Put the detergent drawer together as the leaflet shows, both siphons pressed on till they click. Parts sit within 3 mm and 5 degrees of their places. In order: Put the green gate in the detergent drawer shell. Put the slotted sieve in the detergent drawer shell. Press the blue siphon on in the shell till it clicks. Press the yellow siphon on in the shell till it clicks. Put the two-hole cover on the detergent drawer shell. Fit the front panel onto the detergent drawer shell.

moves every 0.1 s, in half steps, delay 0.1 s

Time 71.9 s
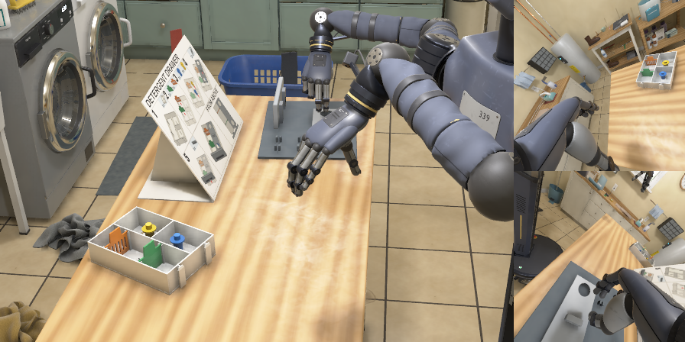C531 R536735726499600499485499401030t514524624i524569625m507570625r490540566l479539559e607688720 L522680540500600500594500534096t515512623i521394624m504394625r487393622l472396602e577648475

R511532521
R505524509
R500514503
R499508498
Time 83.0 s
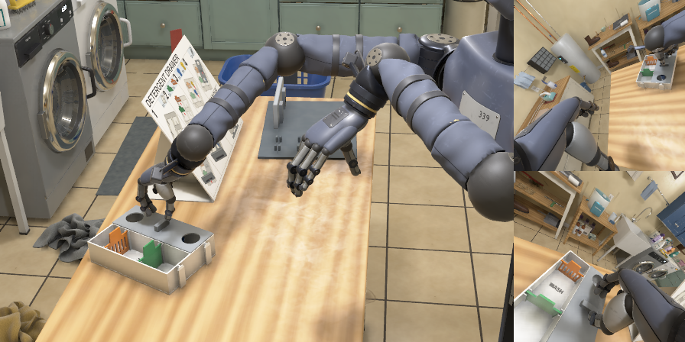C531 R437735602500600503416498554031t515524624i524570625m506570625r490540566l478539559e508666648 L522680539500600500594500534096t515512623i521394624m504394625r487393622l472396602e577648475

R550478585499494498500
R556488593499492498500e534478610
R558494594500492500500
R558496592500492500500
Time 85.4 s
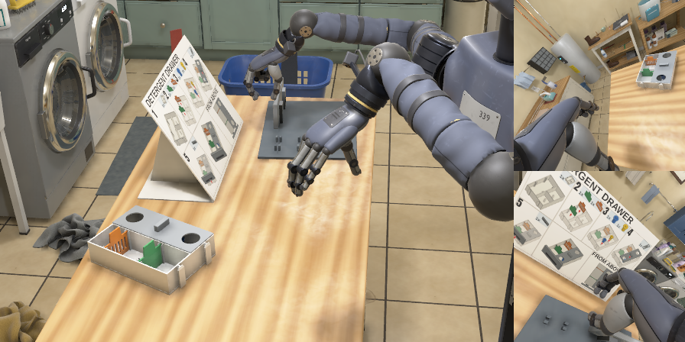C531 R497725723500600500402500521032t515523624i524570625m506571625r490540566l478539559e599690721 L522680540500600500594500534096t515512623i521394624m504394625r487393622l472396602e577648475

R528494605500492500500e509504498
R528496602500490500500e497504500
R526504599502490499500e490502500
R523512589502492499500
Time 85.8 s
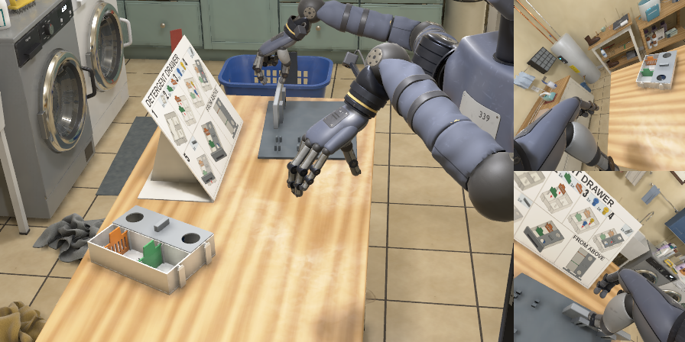C531 R503724745500600499401500515032t515523624i524570625m506571625r490540566l478539559e601691721 L522680540500600500594500534096t515512623i521394624m504394625r487393622l472396602e577648475

R515524559
R508530527
R503526508501500502500
R501516502
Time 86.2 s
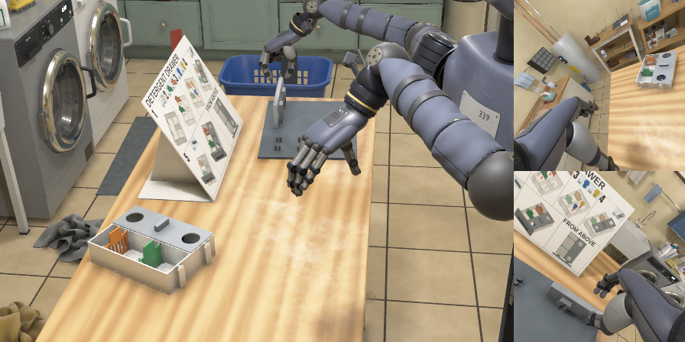C531 R506728759500600499401500511032t515523624i524570625m506571625r490540566l478539559e599692721 L522680540500600500594500534096t515512623i521394624m504394625r487393622l472396602e577648475

R500508500
R500506500
hold
hold
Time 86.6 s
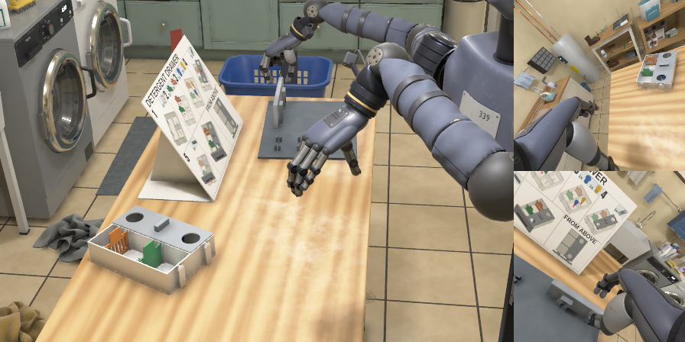C531 R506731759500600500401500511032t515523624i524570625m506571625r490540566l478539559e599692721 L522680540500600500594500534096t515512623i521394624m504394625r487393622l472396602e577648475

hold
R498518497t500504500i500496500m500495500
R493536498
R494544499502502499500t500504500i500496500m500495500
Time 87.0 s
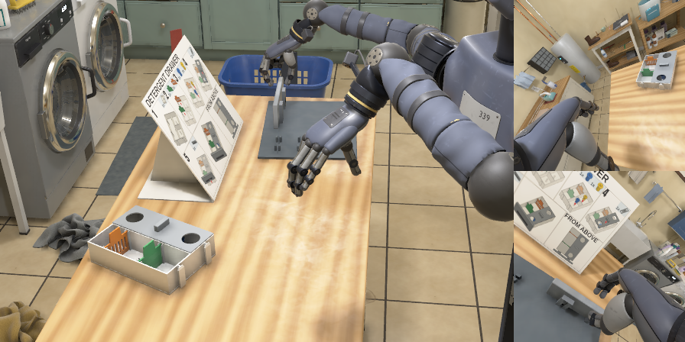C531 R506734759500600500401500511028t515525624i524568625m506568625r490540566l478539559e599693721 L522680539500600500594500534096t515512623i521394624m504394625r487393622l472396602e577648475

R496538498t500504500i500496500m500495500
R499524498500500500500i500496500m500495500
Rt500503500i500496500m500495500
Rt500503500i500495500m500495500
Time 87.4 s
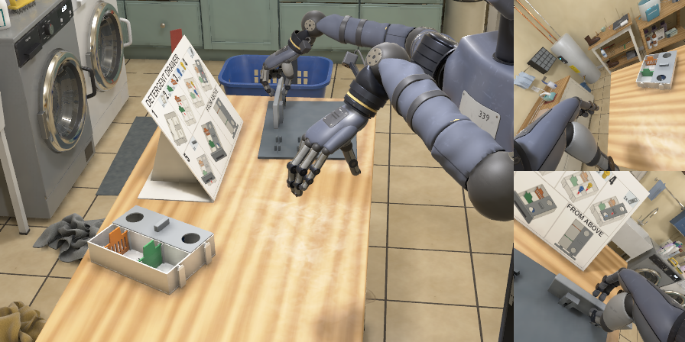C531 R505740759500600500401500512018t515529624i524563625m506562625r490540566l478539559e599694720 L522680540500600500594500534096t515512623i521394624m504394625r487393622l472396602e577648475

Rt500503500i500495500m500495500
Rt500504500i500495500m500495500
Rt500501500i500495500m500500499
Ri500498500m500499499
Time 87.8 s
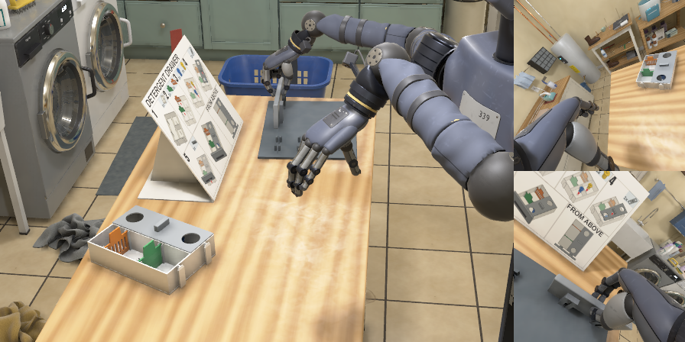C531 R505740759500600500401500512012t515531624i524558626m506558626r490540566l478539559e599694720 L522680540500600500594500534096t515512623i521394624m504394625r487393622l472396602e577648475

Rt500505498i499498499m500497498r500500499
Rt501510497i499497498m500494498r500500497l501500498
Rt501513497i499495498m500494498
Rt501511497r500500497l501501497
Rm499494498r500500497
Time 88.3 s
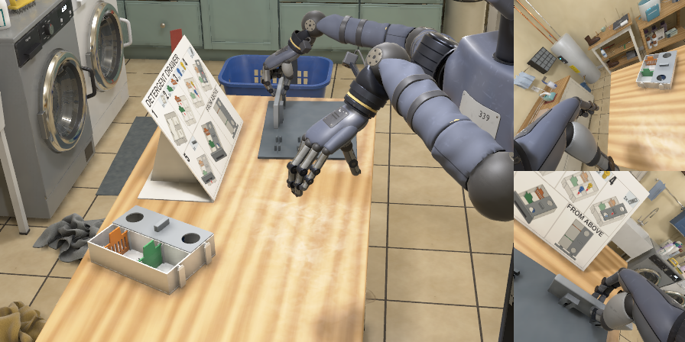C531 R505740759500600500401500512010t515532624i524557625m507557625r490540564l479539558e599694720 L522680540500600500594500534096t515512623i521394624m504394625r487393622l472396602e577648475

Rr500500497l501500498
Rr500500497l500500498
R502496499
R502480496r500500497l500500498
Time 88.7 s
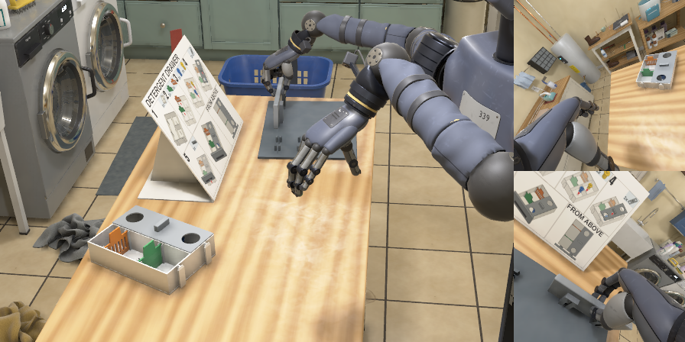C531 R505740759500600500401500512010t515533624i524557625m506557625r490540561l479540555e599694720 L522680540500600500594500534096t515512623i521394624m504394625r487393622l472396602e577648475

R499462488e501496502
R495456471500494500500m500494497r500501498l500501498
R493458455500488500500
R495468451500476500500
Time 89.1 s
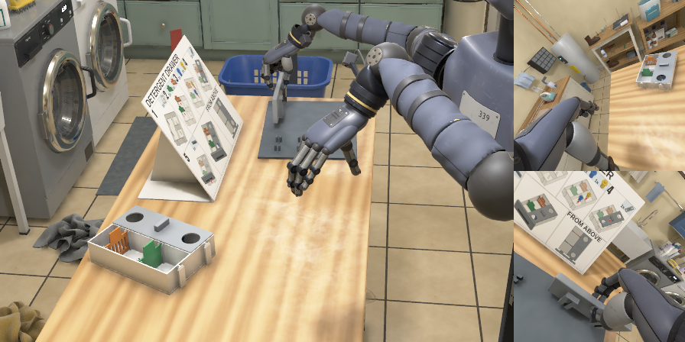C531 R505734756500600500401500510010t515533624i524557625m506557625r491540558l479540553e600693720 L522680540500600500594500534096t515512623i521394624m504394625r487393622l472396602e577648475

R493476452500468500500r499501499l500501498
R492478443500464500500
R489476430500462500500
R490474422500462500500r500501499e488502501
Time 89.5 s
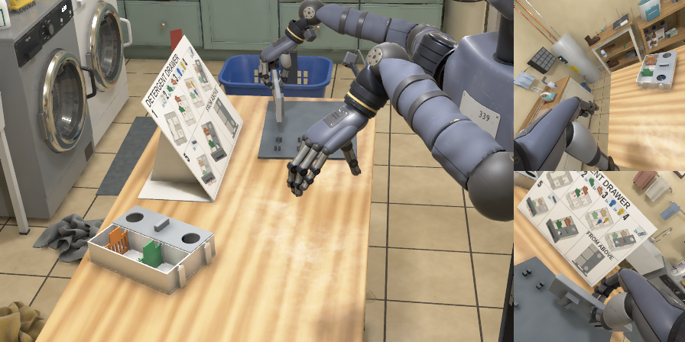C531 R503728745500600501401500489010t516532624i524557625m506557625r490541557l478542551e599692721 L522680540500600500594500534096t515512623i521394624m504394625r487393622l472396602e577648475

R492472420499462498500e486502501
R492472420499462498500e481498502
R490474422499462498500
R489474423498462501500
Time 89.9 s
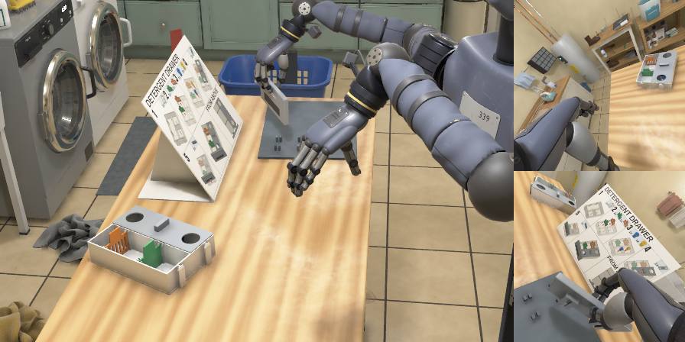C531 R501723728500600501408501462010t516532624i524557625m506557625r490542556l478542551e597692721 L522680539500600500594500534096t515512623i521394624m504394625r487393622l472396602e577648475

R490472422498462501500
R490472422500464500500
R490472422499464498500
R490474422499462498500e458486502
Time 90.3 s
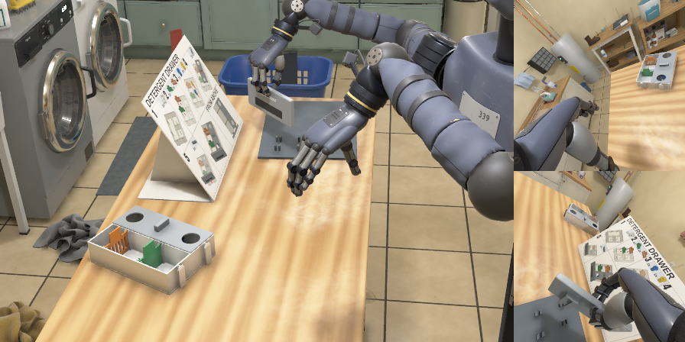C531 R499717711500600501422500438010t516532624i524557625m506557625r490542556l478542551e591689722 L522680540500600500594500534096t515512623i521394624m504394625r487393622l472396602e577648475

R490474422500462500500e457488500
R490472422498464501500
R490474422500462500500
R490474422500462500500
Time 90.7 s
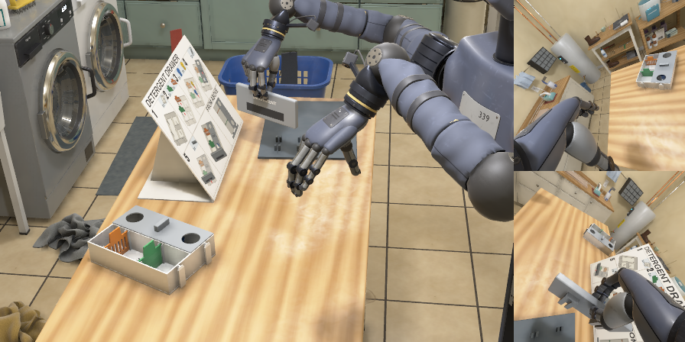C531 R496712695500600501442500419010t516532624i524557625m506557625r490542556l478542551e583686722 L522680540500600500594500534096t515512623i521394624m504394625r487393622l472396602e577648475

R490472422499464498500
R490472422499464498500
R490474422500462500500
R490474422498462501500
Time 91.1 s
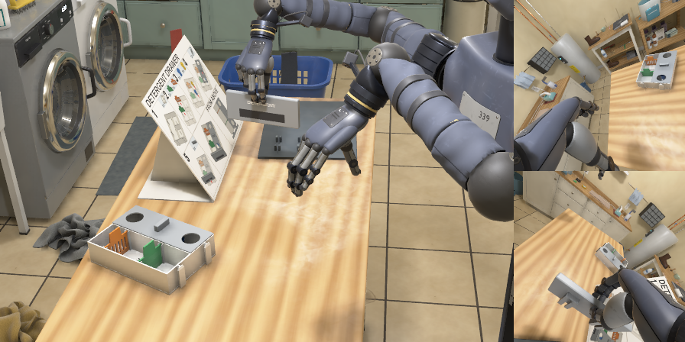C531 R494706678500600501466501406010t516532624i524557625m506557625r490542556l478542551e571679721 L522680540500600500594500534096t515512623i521394624m504394625r487393622l472396602e577648475

R491474426498466501500
R492480440500472500500
R494484456500480500500
R498490474500488500500
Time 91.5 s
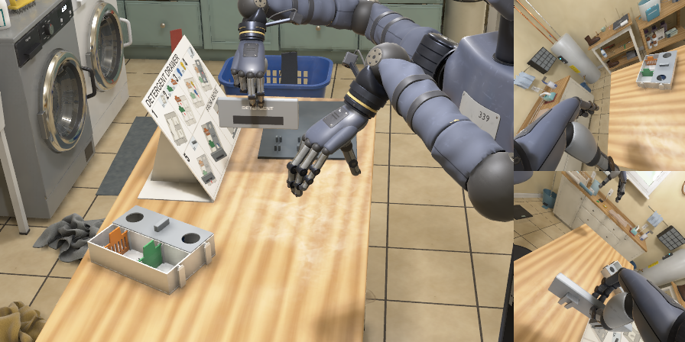C531 R492701663499600501491501400010t516532624i524557625m506557625r490542556l478542551e560672718 L522680539500600500594500534096t515512623i521394624m504394625r487393622l472396602e577648475

R499494486499492498500
R500496493
R499498496498498501500
R500498497
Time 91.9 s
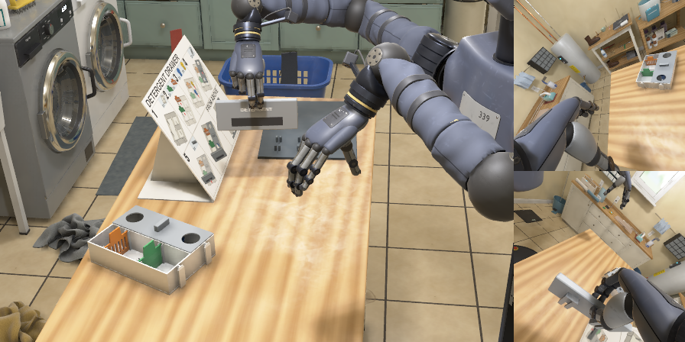C531 R491700659500600501498501400010t516532624i524557625m506557625r490542556l478542551e556670716 L522680540500600500594500534096t515512623i521394624m504394625r487393622l472396602e577648475

hold
hold
B500500504
B500500517
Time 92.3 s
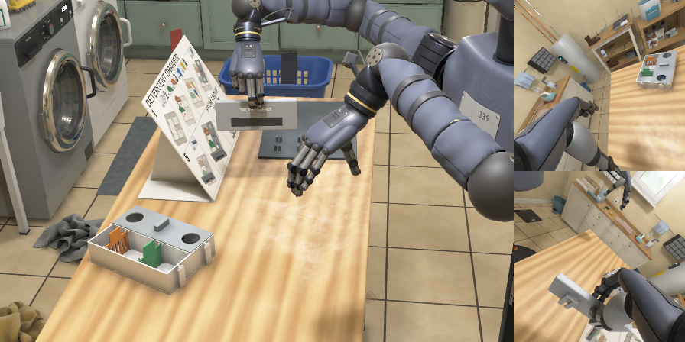C531 R491700658499600500499500400010t516532624i524557625m506557625r490542556l478542551e556670716 L522680540500600500594500534096t515512623i521394624m504394625r487393622l472396602e577648475

B500500535
R500498493 L501500494 B500500551
R500498490502498499500 B500500561
L504500495 B500500565
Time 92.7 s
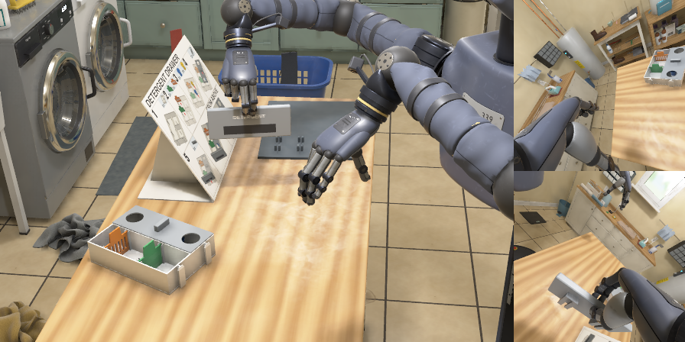C531 R486700646499600500507500400010t516532624i524557625m506557625r490542556l478542551e546670710 L527680531500600500591500542096t515512623i521394624m504394625r487393622l472396602e588648471

R502498499t499510497r500501500 B500500562
B500500552
B500500538
B500500520
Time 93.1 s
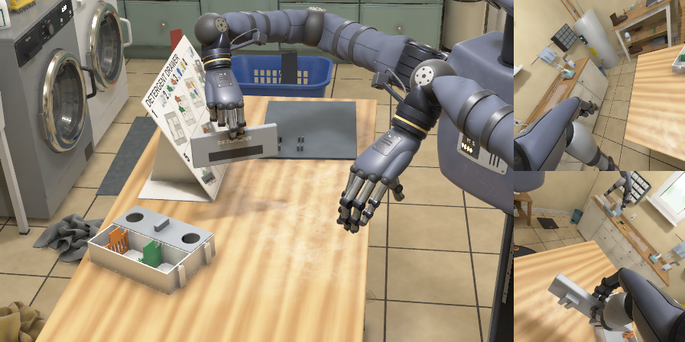C531 R479700619500600501526500403010t515532624i524557625m506557625r490543556l478542551e526670693 L540680513500600500582500558096t515512623i521394624m504394625r487393622l472396602e611648466

R499500506 L497500502
R499500506498502501500
hold
hold
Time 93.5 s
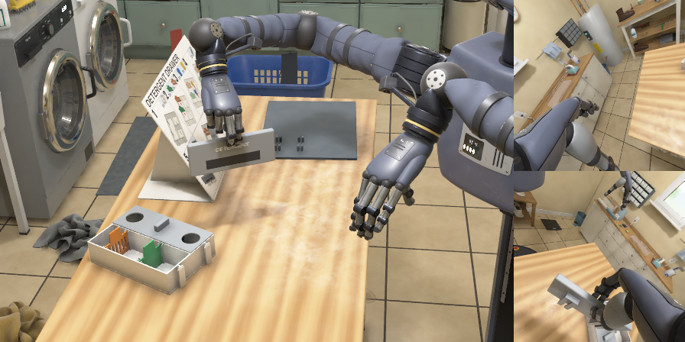C531 R478700615500600500529500404010t515532624i524557625m506557625r490543556l478542551e522670690 L543680510500600500580500561096t515512623i521394624m504394625r487393622l472396602e616648466

hold
L502500499
hold
hold
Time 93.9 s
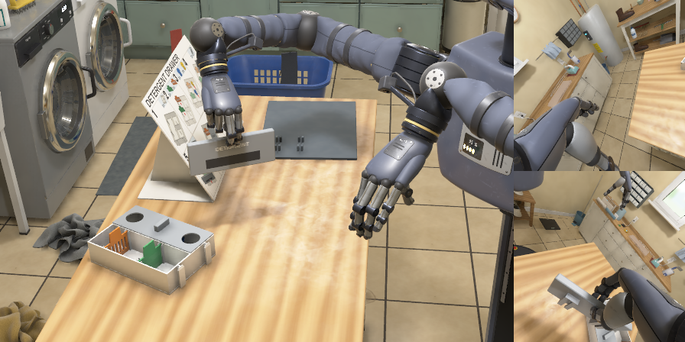C531 R478700615499600500529500404010t515532624i524557625m506557625r490543556l478542551e523670690 L543680511500600500580500561096t515512623i521394624m504394625r487393622l472396602e615648466

R495506486500494500500
R488512471500486500500
R481522452500476500500
R472530438500470500500
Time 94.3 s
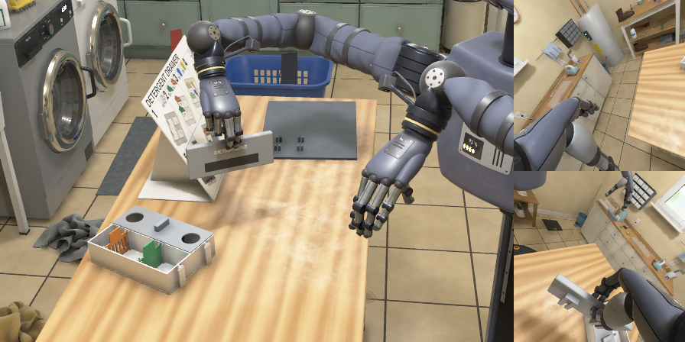C531 R477701612499600500533500406010t515532624i524557625m506557625r490543556l478542551e520669688 L543680511500600500580500560096t515512623i521394624m504394625r487393622l472396602e615648466

R468532429500466500500
R468534426500464500500
R468534426498462501500
R470534428500462503500e452488401
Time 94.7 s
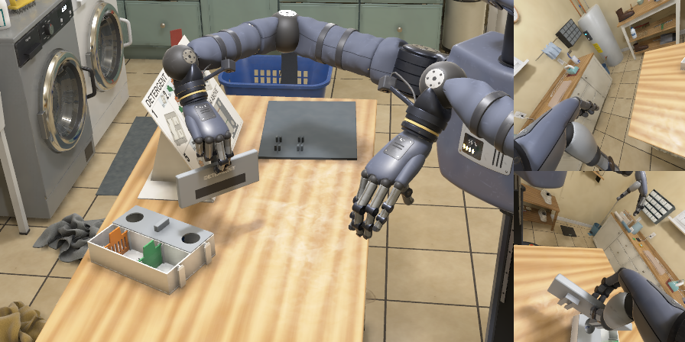C531 R470708598500600500555500417010t515532624i524557625m506557625r490543556l478542551e508664672 L543680511500600500580500561096t515512623i521394624m504394625r487393622l472396602e615648466

R472532431501464502500t501510497m500493497e459492398
R474530437501464502500e466500397
R477532447500468500500
R481532456498474501500
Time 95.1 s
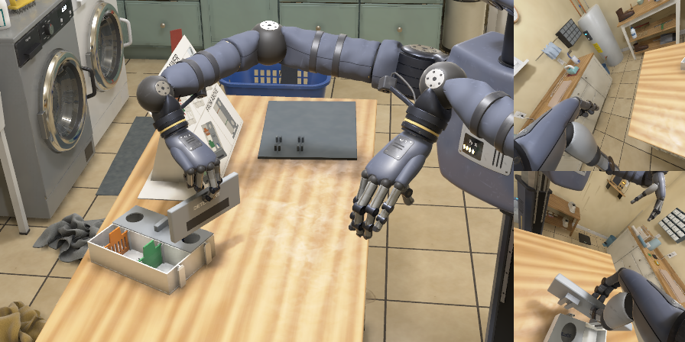C531 R464715583500600500576500435010t515532624i524557625m507557625r490543556l478542551e499663650 L543680511500600500580500561096t515512623i521394624m504394625r487393622l472396602e615648466

R487534467498486501500
R491532479
R495526491
R499516498
